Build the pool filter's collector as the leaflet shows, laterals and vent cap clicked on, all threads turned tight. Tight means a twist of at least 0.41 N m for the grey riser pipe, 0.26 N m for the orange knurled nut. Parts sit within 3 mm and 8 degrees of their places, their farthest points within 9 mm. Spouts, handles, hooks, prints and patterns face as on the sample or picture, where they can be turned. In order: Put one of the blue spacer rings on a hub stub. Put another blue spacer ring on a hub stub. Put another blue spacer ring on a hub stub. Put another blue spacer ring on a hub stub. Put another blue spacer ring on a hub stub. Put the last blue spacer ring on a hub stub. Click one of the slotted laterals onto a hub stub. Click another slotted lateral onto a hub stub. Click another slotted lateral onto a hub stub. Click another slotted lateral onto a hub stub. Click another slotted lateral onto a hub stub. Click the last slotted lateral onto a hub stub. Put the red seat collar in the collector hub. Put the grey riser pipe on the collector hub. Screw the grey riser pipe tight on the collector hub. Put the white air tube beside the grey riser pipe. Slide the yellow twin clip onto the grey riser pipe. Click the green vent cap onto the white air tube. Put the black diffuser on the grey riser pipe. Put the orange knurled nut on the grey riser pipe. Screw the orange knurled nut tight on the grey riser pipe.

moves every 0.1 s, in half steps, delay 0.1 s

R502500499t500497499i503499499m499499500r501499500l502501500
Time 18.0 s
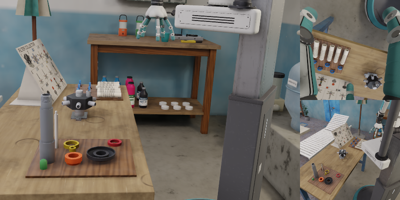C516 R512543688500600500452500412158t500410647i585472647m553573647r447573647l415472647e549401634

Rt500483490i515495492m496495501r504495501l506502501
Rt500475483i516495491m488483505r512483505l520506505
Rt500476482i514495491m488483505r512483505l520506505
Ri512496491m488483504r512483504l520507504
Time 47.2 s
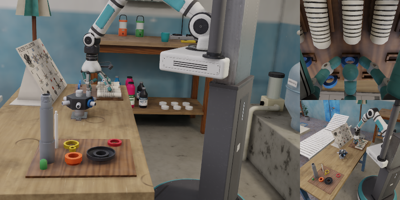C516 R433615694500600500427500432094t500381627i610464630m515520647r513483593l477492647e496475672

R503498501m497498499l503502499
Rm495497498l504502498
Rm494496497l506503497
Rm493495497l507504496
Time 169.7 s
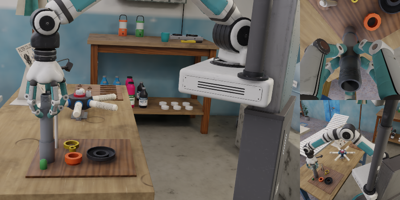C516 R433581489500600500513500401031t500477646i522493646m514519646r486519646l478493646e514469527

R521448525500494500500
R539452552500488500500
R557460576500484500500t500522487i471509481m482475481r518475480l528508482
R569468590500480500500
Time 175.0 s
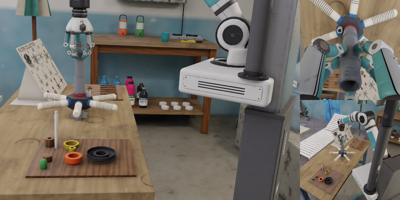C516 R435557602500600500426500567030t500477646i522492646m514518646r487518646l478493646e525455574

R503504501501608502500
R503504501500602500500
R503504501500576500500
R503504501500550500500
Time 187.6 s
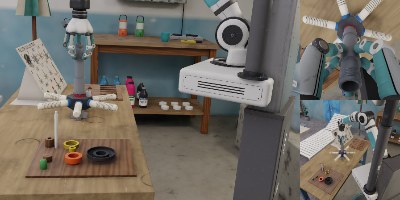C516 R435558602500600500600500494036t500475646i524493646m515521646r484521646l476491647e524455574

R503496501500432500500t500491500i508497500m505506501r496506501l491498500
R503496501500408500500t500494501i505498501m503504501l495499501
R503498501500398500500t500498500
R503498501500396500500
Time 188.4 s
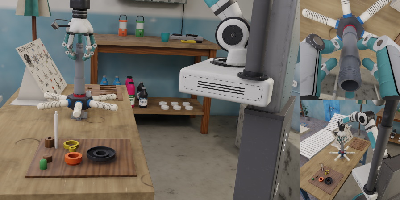C516 R435558602500600500535500593050t500467646i531490647m519526646r480527647l468490647e525455574

R503498501500394500500
R503498501500394500500
R503498501500394500500
R503498501500394500500
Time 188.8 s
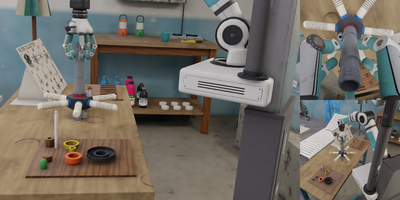C516 R435558602500600500458500591050t500467646i531490647m519526646r480527647l468490647e525455574

R503498501500394500500
R503496501500394500500
R503496501500394500500
R503498501500392500500
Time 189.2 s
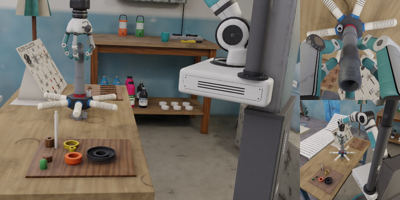C516 R435558602500600500406500533050t500467646i531490647m519526646r480527647l468490647e525455574

R503498501500392500500
R503498501500394500500
R504498500500394500500
R504498500500394500500
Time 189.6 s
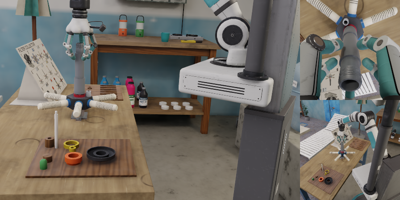C516 R435558602500600500411500455050t500467646i531490647m519526646r480527647l468490647e525455574

R503498501501394502500
R503498501501394502500
R503498501500394500500
R503498501500394500500
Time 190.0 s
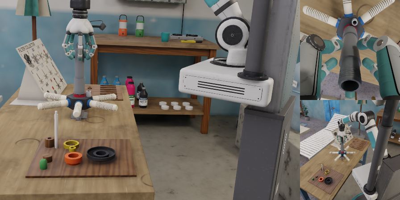C516 R435558602499600500470500405050t500467646i531490647m519526646r480527647l468490647e525455574

R503498501500394500500
R503496501500396500500
R503498501500404500500
R503498501501414502500
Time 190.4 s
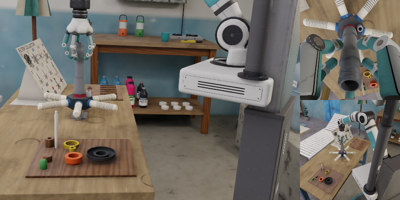C516 R435558602500600500546500411050t500467646i531490647m519526646r480527647l468490647e525455574

R503498501501434502500
R503498501500454500500
R503498501500474500500
hold
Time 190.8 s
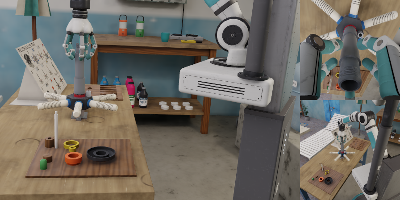C516 R435558602500600500584500446050t500467646i531490647m519526646r480527647l468490647e525455574

hold
Ri499500500r501500500l501501500
R503498501500502500500t500504500i495501500m498497500r503497500l505502500
Rt500507500i492502500m496494500r504494500l508503500
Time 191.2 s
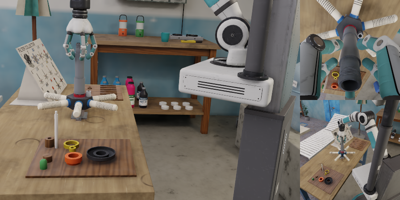C516 R435558602500600500586500449050t500467646i531490647m519526646r481527647l469490647e525455574

R503498501500502500500t500510500i490503500m494492500r506491500l510503500
Rt500505500i494502500m497496500r503496500l506502500
R503498501500502500500t500505500i495502500m497496500r503495500l505502500
R503498501500504500500t500506497i491503495m495493496r505493496l510503495
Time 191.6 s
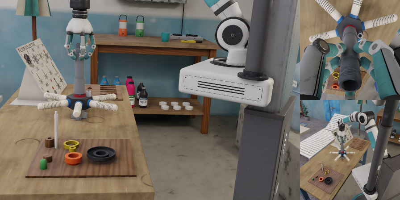C516 R435558602500600500585500448035t500475647i524492648m515521647r485521647l476492648e525455574

R503498501500506500500t500517491i475508485m485480486r515479486l525508485
R504498500500520500500t500525484i465512474m479471475r521471475l535511474
R504498500500538500500t500522487i468511478m481474479r519474479l532510478
R503496501500566500500i470511479m481476481r518475480l531509479
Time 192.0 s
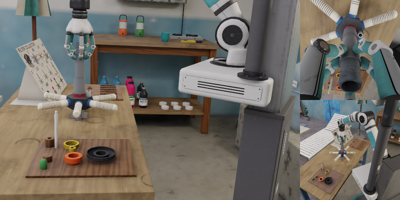C516 R435558602500600500579500438031t500478646i521492646m514519646r486519646l478493646e525455574

R504496500500590500500
R504496500500602500500i469511479
R503496501500606500500
R503496501500606500500
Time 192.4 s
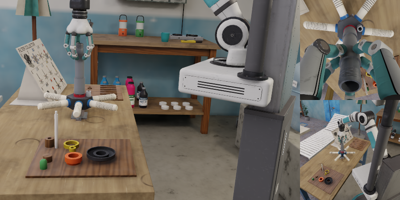C516 R435558602500600500523500403031t500478646i521492646m514519646r486519646l478493646e525455574

R503496501500606500500
R503496501498606501500
R503496501501608502500
R503496501500608500500
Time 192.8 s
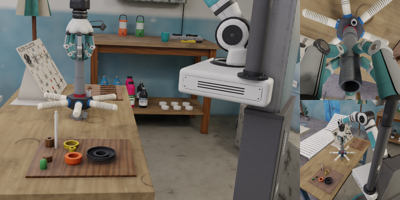C516 R435558602500600500447500415031t500478646i521492646m514519646r486519646l478493646e524455574

R503496501500606500500
R503496501500606500500
R503496501501606502500
R503496501501606502500
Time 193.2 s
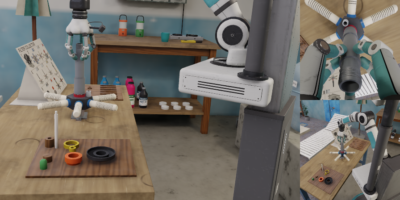C516 R435559602500600500402500479031t500478646i521492646m514519646r486519646l478493646e524455574

R503496501500606500500
R503496501498606501500
R503496501500606500500
R503496501500608500500
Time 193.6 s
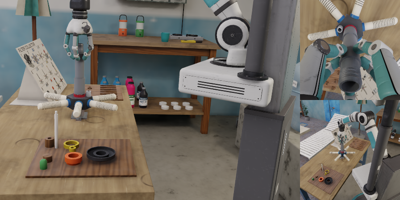C516 R435559602500600500417500555031t500478646i522492646m514519646r486519646l478493646e525455574

R504496503501608502500i470511479m480476481r519475480
R504496503501606502500
R504496503500606500500
R504496503500606500500
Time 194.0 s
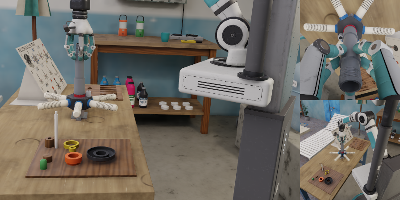C516 R435559602500600500481500598031t500478646i522492646m514519646r486519646l478493646e525455574

R504496503500606500500
R504496503500606500500
R504496503500606500500
R504496503500606500500
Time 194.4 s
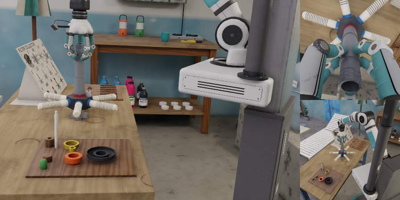C516 R435559602500600500557500582031t500478646i521492646m514519646r486519646l478493646e524455574

R504496503500606500500
R504496503500598500500
R505496502500586500500
R505496502500566500500
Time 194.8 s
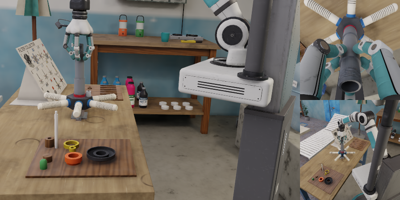C516 R435559602500600500598500521031t500478646i521493646m514519646r486519646l478493646e524455574

R505496502500546500500
R505496502500526500500
hold
hold
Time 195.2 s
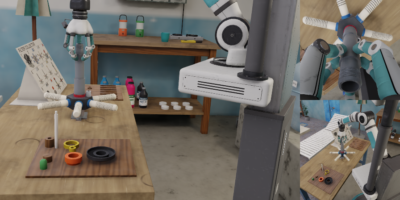C516 R435559602500600500600500491031t500478646i521493646m514519646r486519646l478493646e525455574

Rt500519489i472511481m481479483r518477482l529508481
Rt500509496i487505493m491490494r509489494l514504493
R504496500500496500500t500499500i499500500m500499500r500500501l500500501
Ri501500500m501500500r500501500l499500500
Rm501500500
R503498501500494500500t500500499i500500499m500501499r500501499l500500499
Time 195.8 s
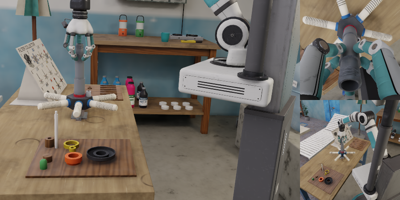C516 R435559602500600500600500492034t500475646i523492647m515520646r485520647l476492648e525455574

R503498501500478500500t500499499i501500499m501501499r500501499l499500499
R503498501500460500500t500495499i506498499m503505499r497505499l494499499
R503496501500432500500t500491500i509497499m504506500r496507499l491498499
R504496500502408499500t500493501i507498500m503505501r497505500l493498500
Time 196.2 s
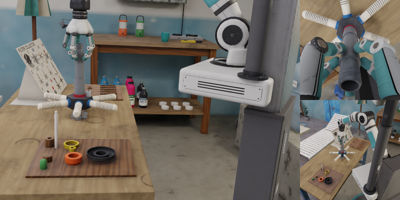C516 R435559602500600500600500508038t500473646i525492646m516522646r484522646l475491646e525455574

R503496501500398500500t500497501r498503501
R503496501500396500500i501500501l499500501
R504498503500394500500
R503498501500394500500
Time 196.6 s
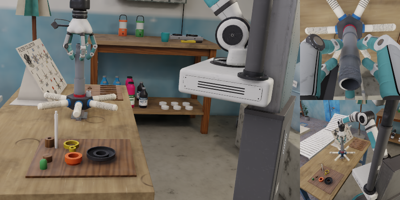C516 R435558602500600500569500572050t500467646i532489646m519526646r480527646l468490646e525455574

R503498501500394500500l501500500
R503498501500394500500
R503498501500394500500
R503498501499394498500
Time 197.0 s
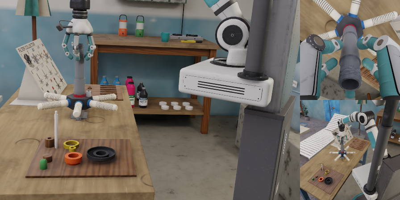C516 R435558602500600501496499600050t500467646i532489647m519526646r480527647l468490647e525455574

R503498501499394498500
R503498501500394500500
R503498501500394500500
R503496501500392500500
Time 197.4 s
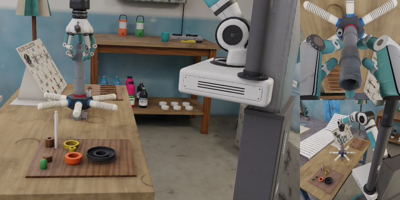C516 R435558602500600500426500567050t500467646i532490647m519526646r480527647l468490647e524455574

R503498501500392500500
R503498501500394500500
R503498501500394500500
R503498501500394500500
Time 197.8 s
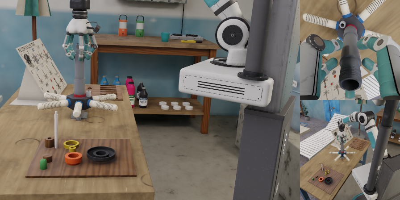C516 R435558602500600501400500493050t500467646i532490647m519526646r480527647l468490647e525455574

R503498501499394498500
R503498501499394498500
R503498501500394500500
R503498501500394500500
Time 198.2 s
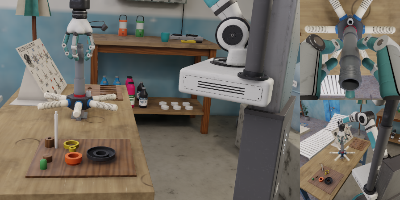C516 R435558602501600500435501424050t500467646i532490647m519526646r480527647l468490647e524455574

R504496500500394500500
R503498501498394501500
R503498501498394501500
R503498501500396500500
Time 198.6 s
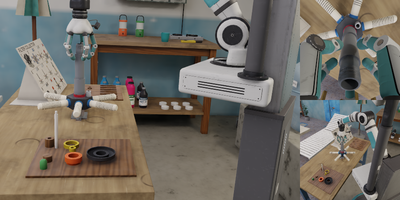C516 R435558602500600500509500400050t500467646i532490647m519526646r480527647l468490647e524455574

R503498501500404500500
R503498501500414500500
R503498501500434500500
R503498501500454500500
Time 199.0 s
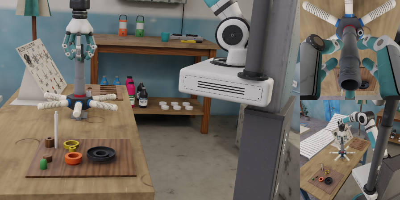C516 R435558602501600500573500431050t500467646i532490647m519526646r480527647l468490647e524455574

R503498501500474500500
hold
hold
Ri499500500l501500500
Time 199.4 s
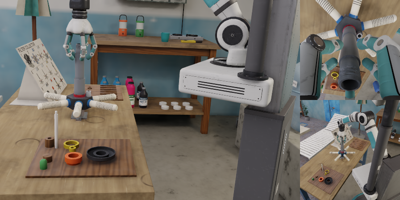C516 R435558602501600500586499449050t500467646i532490647m519526646r480527647l468490647e524455574

R503498501499502503500t500504500i496502500m498497500r502497500l505501500
Rt500507500i493503500m496494500r505494500l508503500
R503496501500502500500t500510500i490503500m494492500r506491500l510503500
Rt500505500i495502500m497496500r503496500l506502500
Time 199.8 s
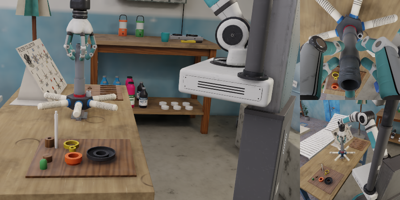C516 R435558602500600500586500448041t500472647i527491647m517523647r483524647l473491647e525455574

R503498501500504500500t500505500i494502500m497496500r503495500l505502500
Rt500506497i491503496m495493496r505493496l510503495
R504498500500506500500t500517491i476507486m485480486r515480486l525508485
R504500500500520500500t500526484i466511475m479471475r521471475l536511473
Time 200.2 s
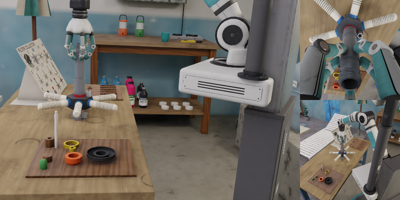C516 R435558602500600500584500446033t500476647i523493647m514520647r486520647l477493647e525455574

R503498501500538500500t500523486i470510478m481475479r518474479l532510477
R503496501498566501500t500519489i473509483m484478484r516477484l528508482
R503496501498590501500t500517491i477508486m486480487r514480487l525507485
R503496501500602500500m486480486r514480486
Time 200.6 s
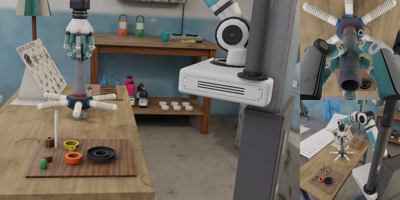C516 R435559602500600500558500419031t500477646i522493646m514519646r486519646l478493646e525455574

R503496501500606500500t500520488i473509482m483477482r516476482l529508481
R503496501500606500500t500522487i470509479m481474480r518474480l532509478
R503496501500606500500i469510479
R503496501500606500500m481474479r518474479
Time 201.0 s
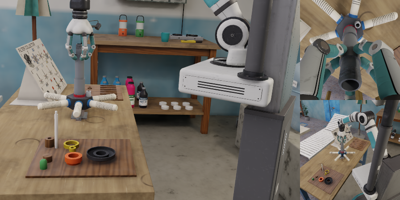C516 R435559602500600500484500401031t500477646i522493646m514519646r486519646l478493646e524455574

R503496501500606500500
R503496501500606500500
R503496501501606502500
R503496501501608502500
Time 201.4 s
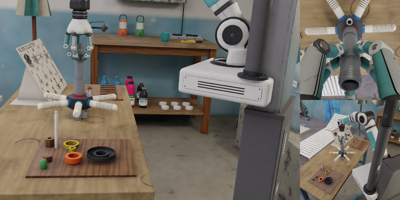C516 R435559602500600500418500443031t500477646i522493646m514519646r487519646l478493646e524455574

R503496501498608501500
R503496501498606501500
R503496501500606500500
R503496501500606500500
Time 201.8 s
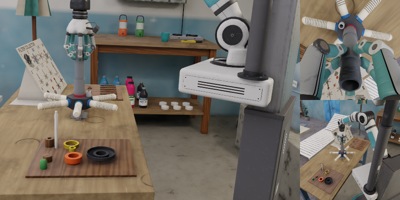C516 R435559602500600500402500519031t500477646i522493646m514519646r487519646l478493646e525455574

R503496501500606500500
R503496501500606500500
R503496501500606500500t500520488i472509481m483477482r516476482l529507481
R503496501500608500500t500517490i477509485m484482486r511479486l526504485
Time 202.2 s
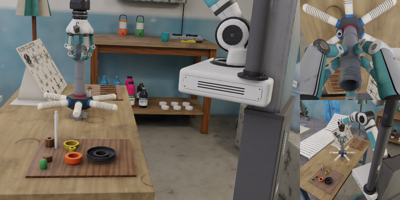C516 R435559602500600500444500583031t500477646i521491646m516517646r489521646l478496646e524455574

R501496502500608500500t500520488i473514481m478480482r510473483l530501481
R500496500501608502500t500523486i470518477m471480479r507469481l533498479
R501498502500474500500i471523477m467483479r503467481l533493479
Rt501522487i472526477m463486479r498465482l532488480
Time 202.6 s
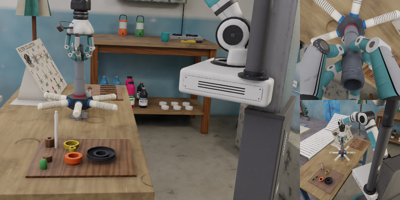C516 R436559602500600500509500600032t500478645i520484646m525511645r500523643l481503644e525455574

Rt501522486i472527476m463486478r498465481l532488479
Rt501523486m468483478l534493478
R504498500
Rt501516492i479515486m479486487r506477488l525500486
Rt500504499i495504498m495497498r501494498l506499498
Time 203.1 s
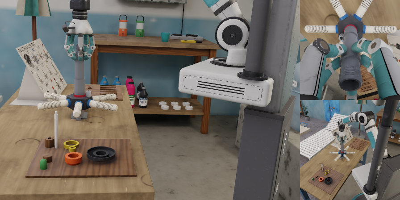C516 R435559602501600500476500597030t500477646i521489646m518515645r491521645l478495646e524455574

Rt500499500i501500500m500501500r499500500l500499500
Rl500499500
Rt500499500m499501500r499500500l500498500
Rt500499499i500501499l500498499
